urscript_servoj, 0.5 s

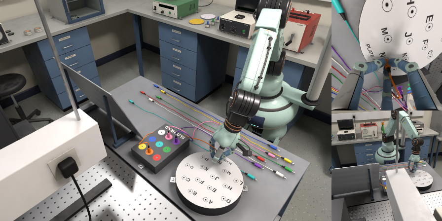R joints -16 23 96 -21 46 72, 518 99 67, 19 -17 -97, 73 -64 26, 6, tips 0 -11 146, 9 6 146, -9 6 146. Torso joints 232. Base. Camera 1043 398 766, -53 -57 -63, -70 71 -4
servoj([-0.2877, 0.3950, 1.6790, -0.3746, 0.8009, 1.2506])
rq_move(245)
set_thumb([0.000, -0.011, 0.146])
set_index([0.009, 0.006, 0.146])
set_middle([-0.009, 0.006, 0.146])
set_torso([0.232])
set_base([0.000, 0.000, 0.0000])

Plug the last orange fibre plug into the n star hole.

servoj([-0.2865, 0.4019, 1.6831, -0.3791, 0.7913, 1.2555])
rq_move(207)
set_thumb([0.000, 0.015, 0.129])
set_index([-0.020, -0.013, 0.120])
set_middle([0.022, -0.014, 0.118])
set_base([0.000, 0.000, -0.0001])
